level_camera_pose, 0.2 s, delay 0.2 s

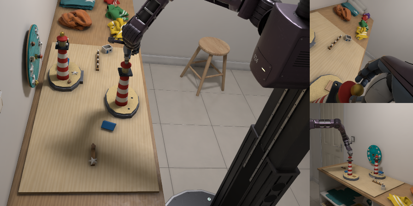R 9 750 1152, 1 100 0, 4 0 100, 24, tips 12 21 104, 20 57 105, 5 57 105, -8 34 56, -18 33 50. Base. Camera 1032, 11 64 76, 99 -17 0
R502688538501600500504500600024t500500500i500500500m500500500r500500500l500500500 B500500500

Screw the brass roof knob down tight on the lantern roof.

R503688538501600500429501570024i500499501r500500499
